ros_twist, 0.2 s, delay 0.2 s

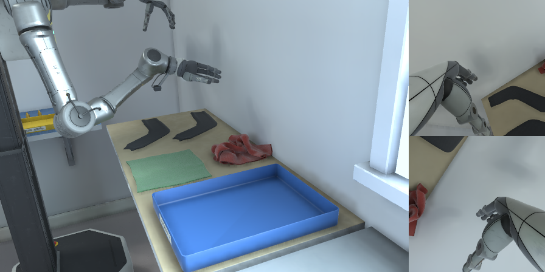R 642 -296 276, 72 -61 -32, 62 78 -9, 104, tips 9 -10 133, 25 112 135, 6 113 135, -11 113 131. L 558 72 455, 0 0 -100, -100 0 0, 104, tips 9 10 133, 25 -112 135, 6 -113 135, -11 -113 131. Base. Camera 154 -1498 571, 32 87 -37, 93 -37 -6

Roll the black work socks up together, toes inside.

right_twist: {linear: {x: -0.121, y: 0.250, z: -0.142}, angular: {x: 1.27, y: 0.91, z: -0.44}}
right_gripper: {position: 0.104}
right_thumb: {thumb_x: 0.000, thumb_y: 0.000, thumb_z: 0.000}
right_index: {index_x: 0.000, index_y: 0.000, index_z: 0.000}
right_middle: {middle_x: 0.000, middle_y: 0.000, middle_z: 0.000}
right_ring: {ring_x: 0.000, ring_y: 0.000, ring_z: 0.000}
left_twist: {linear: {x: 0.000, y: 0.002, z: 0.000}, angular: {x: 0.00, y: 0.00, z: 0.00}}
left_gripper: {position: 0.104}
left_thumb: {thumb_x: 0.000, thumb_y: 0.000, thumb_z: 0.000}
left_index: {index_x: 0.000, index_y: 0.000, index_z: 0.000}
left_middle: {middle_x: 0.000, middle_y: 0.000, middle_z: 0.000}
left_ring: {ring_x: 0.000, ring_y: 0.000, ring_z: 0.000}
cmd_vel: {linear: {x: 0.000, y: 0.000}, angular: {z: 0.00}}
